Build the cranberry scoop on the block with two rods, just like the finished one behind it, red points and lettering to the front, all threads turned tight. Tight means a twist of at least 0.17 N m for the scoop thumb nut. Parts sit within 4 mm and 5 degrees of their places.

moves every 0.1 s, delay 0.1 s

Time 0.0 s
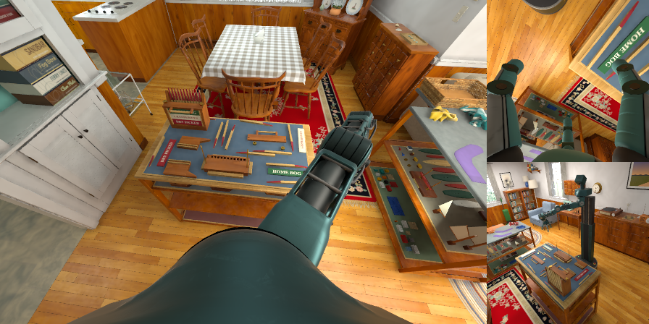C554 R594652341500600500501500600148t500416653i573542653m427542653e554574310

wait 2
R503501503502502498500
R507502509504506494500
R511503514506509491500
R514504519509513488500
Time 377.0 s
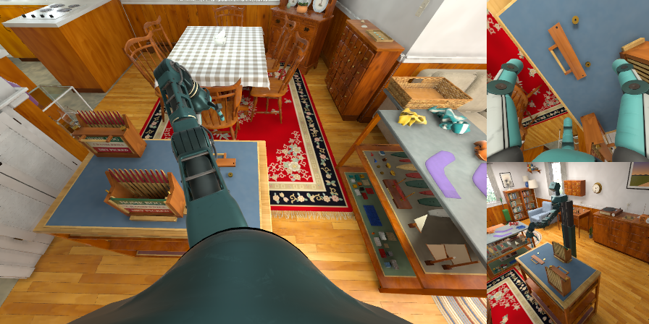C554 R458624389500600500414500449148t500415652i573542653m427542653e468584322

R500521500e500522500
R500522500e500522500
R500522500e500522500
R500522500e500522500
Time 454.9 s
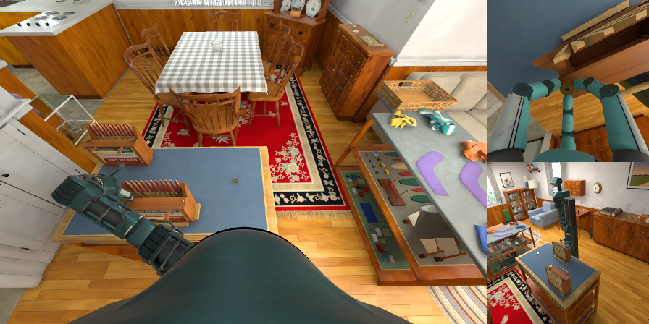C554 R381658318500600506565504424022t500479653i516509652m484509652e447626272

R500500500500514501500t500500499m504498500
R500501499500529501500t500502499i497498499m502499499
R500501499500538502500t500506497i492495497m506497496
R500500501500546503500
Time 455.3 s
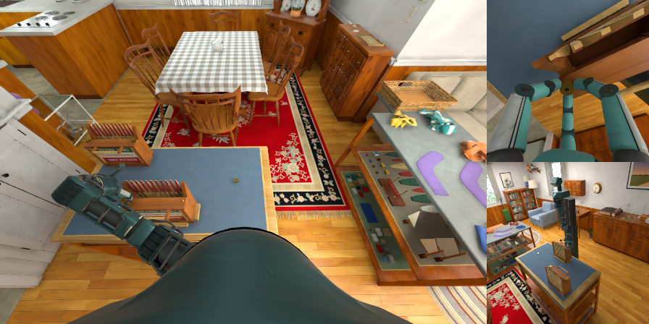C554 R382658318500600506543505410021t500479653i516509652m486508653e444624271

R501500500500551503500t500508497m506497497
R501500500500553503500t500509497i492495497m507496497
R501500500500552503500i492495496m508495496
R501499500500549502500t500510496i491494495m509494495
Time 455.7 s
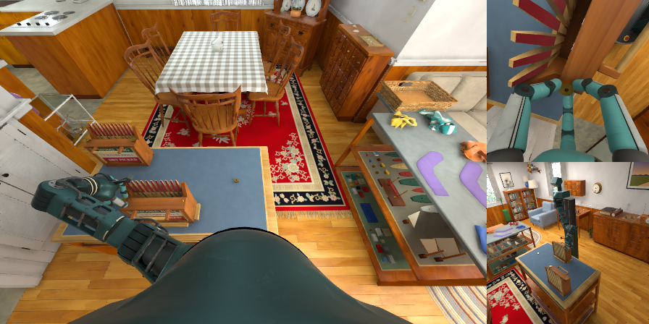C554 R382658318499600506470505405019t500480653i515509652m486508652e435612272

R502499499500543502500t500508497i493495496m508495496
R502499499500534502500t500503499i498499499m503498499
R502500499499523501500t500499500i501500500m499500500
R503500499499504500500t500498500i501501500m499501500
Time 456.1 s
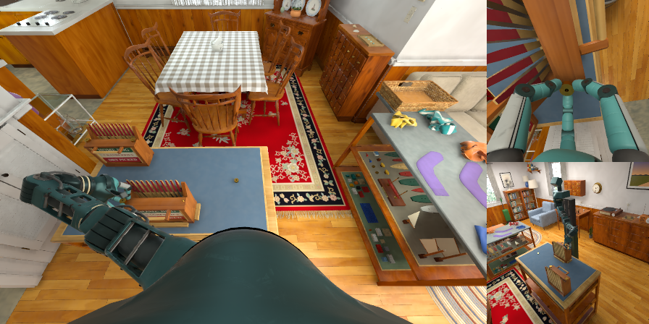C554 R382658318500600507422504437020t500480653i515509652m485509653e428597276

R502500499499486500500t500498500i502501500m499501499
R500500499499471499500t500497500i502501500m499500499
R500500499500461498500i503501500m499500499
R500500499500454497500t500499500
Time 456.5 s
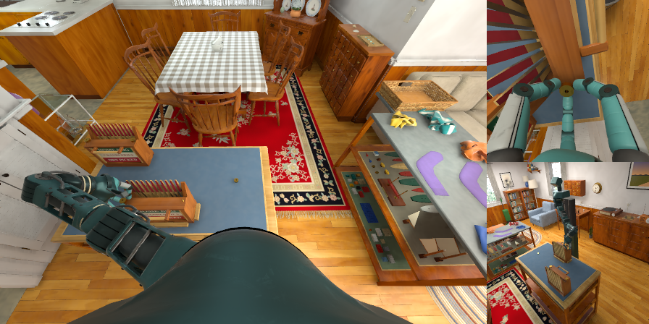C554 R381658318500600505441504419026t500477653i517510652m483510652e433609273

R500500500500449497500i502501500m498501500
R500500500500447497500i502501500m498501500
R501500500500448497500
R501500501501452497500
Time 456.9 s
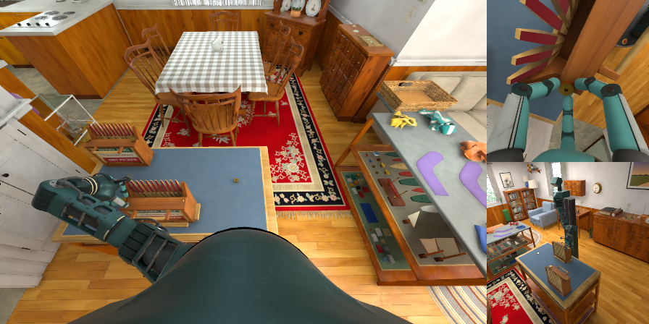C554 R381658318500600505513505401029t500476653i519511652m481511652e442622271

R501500501501457498500t500504499i498499500m502499500
R501500500500466498500t500506499i496498500m504498500
R500500500500477499500t500505500
R500500500500496500500t500499500i496498500m504498500
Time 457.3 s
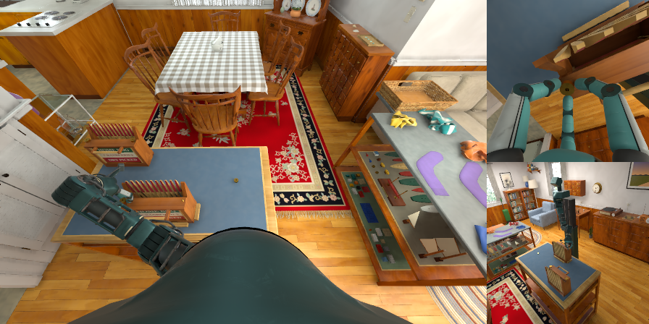C554 R382658318500600506565505424024t500479652i518510652m483510652e447626272

R500500499499514501500i499499500m504498500
R500500499499529502500i501500500m504498500
R500500500500539502500t500501500i499500500m501500500
R500500500500546502500t500505499i495497498m503498498
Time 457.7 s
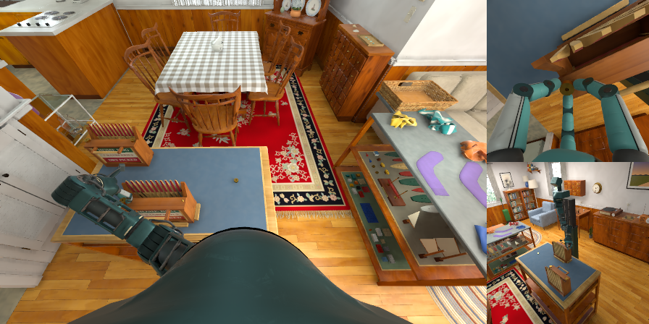C554 R381658318500600505543505410023t500477653i517510653m486508653e444624271

R500500500500551503500t500509497i490494496m507496496
R500500500500553503500t500510495i489493494m510494494
R500499500500552503500
R501499500500548502500t500509496i492495496
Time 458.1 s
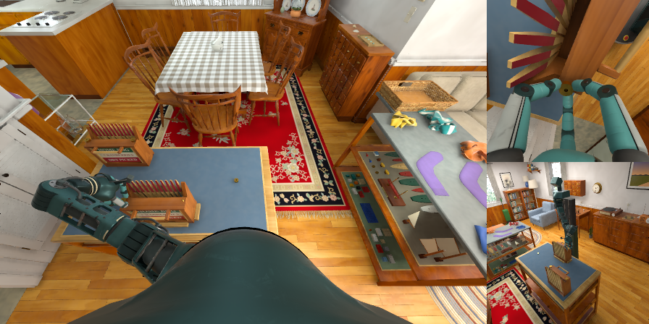C554 R382659318499600505470505405018t500479652i514508651m487508652e435612272

R501499500500543502500
R502499500500534502500m509494495
R502499500500524501500
R502499500500513501500
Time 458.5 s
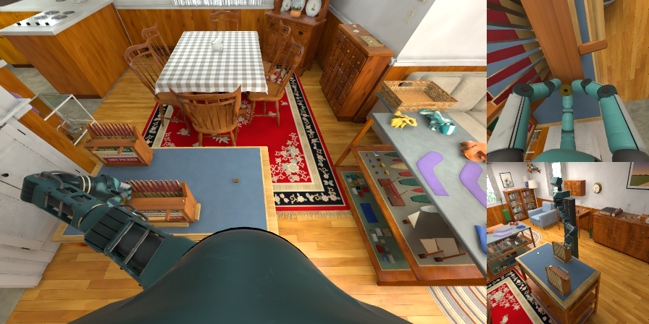C554 R382659318500600506422503437018t500479652i514508651m486508652e428596277

hold
hold
hold
R502499499m510493495
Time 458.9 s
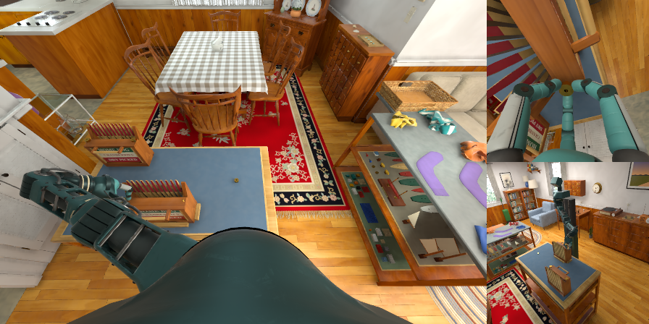C554 R382658318500600506418503443018t500480652i514508652m486508652e428595277

Rm510493495
Rm510493494
Rm510493494
Rm510493494
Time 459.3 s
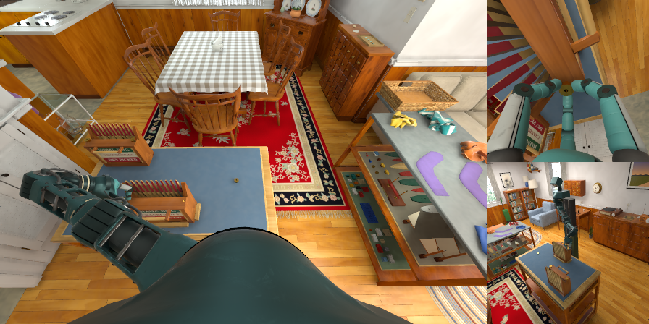C554 R382658318500600506418503443019t500480652i514508652m486508652e428595277

Rm510493494
Rm510493494
Rm510492494
Rm510492494
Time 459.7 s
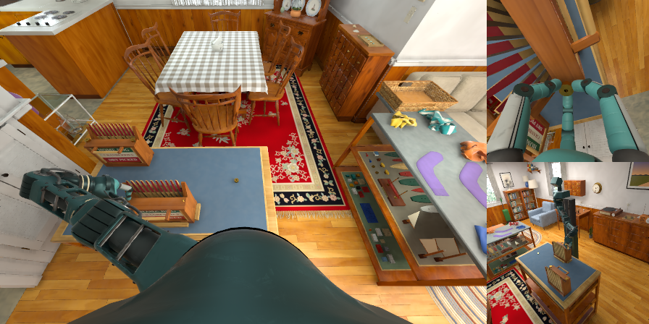C554 R382658318500600506418503443019t500480652i514508652m486508652e428595277

Rm510492494
Rm510492494
Rm509492494
Rm509492494
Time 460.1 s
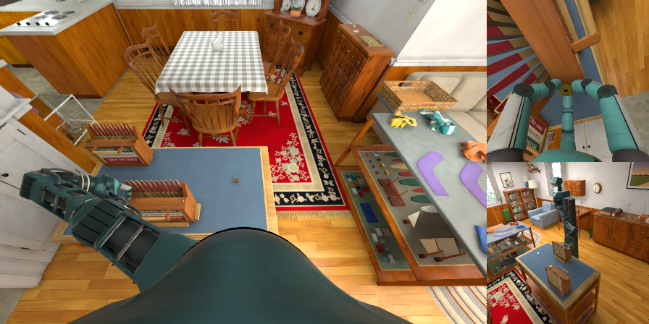C554 R382658318500600506418503443019t500480652i514508652m486508652e428595277

Rm509492494
Rm509492494
R502499499500494500500t500504499i496498499m504496498
R502499499500485499500t500499500i501500500m500500501
R502499499500474498500m499501500
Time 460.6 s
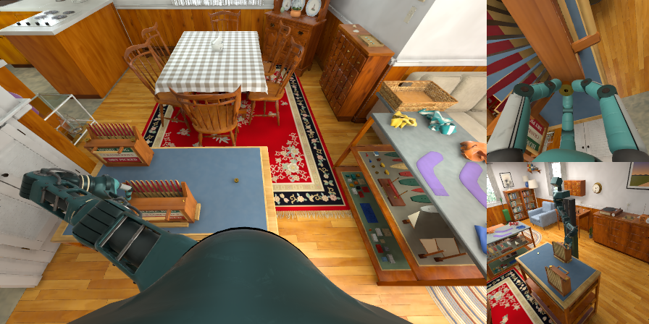C554 R382658318500600506421504439019t500479652i514508652m486508652e429599276

R502500500500464498500t500498499i501501499m499501499
R501501500500456498500t500498500i502501500m499501499
R500501500500451497500t500498500
R500500500500448497500i501501500
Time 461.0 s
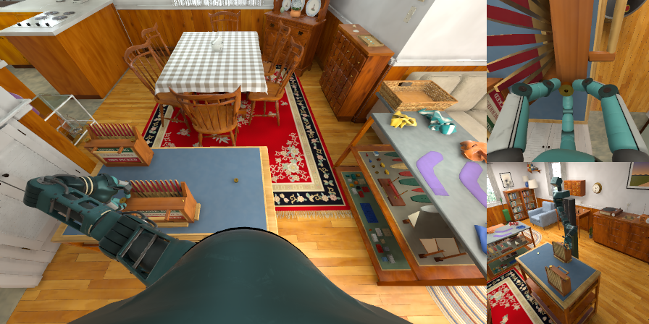C554 R381658318500600506466505406024t500477652i516509652m483510653e436615272

R501500500500447497500t500501500i502501500m498501500
R501500500500449497500i503502500m497502500
R501500500500454498500t500500501i501500500m499500500
R501500501500463498500t500499500i497498500m504498500
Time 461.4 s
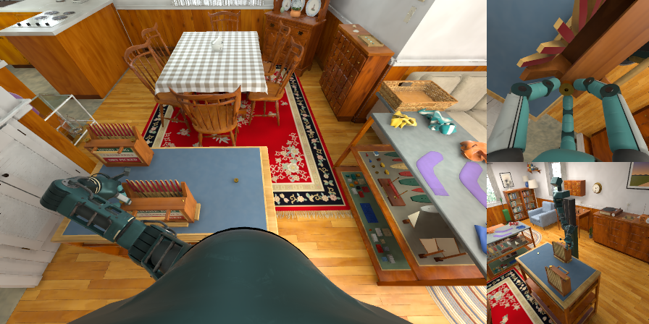C554 R381658318500600505541505409027t500477652i518511652m481511652e445625272

R500500501501472498500t500499500i497498501
R500500500500488500500i497498501m504498500
R500500500500507501500i501500500m504497500
R500500500500524501500m504497500
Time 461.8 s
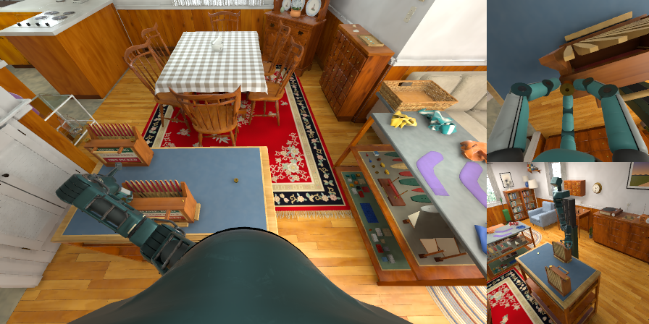C554 R382658318500600506566505425024t500476652i517510653m485509653e447626272

R499500500500535502500t500501500i496498499m502499499
R500500500500543503500t500505498i492495497m506497496
R500500501500549503500t500508497i488493495m510494494
R500500501500553503500t500509497m511494494
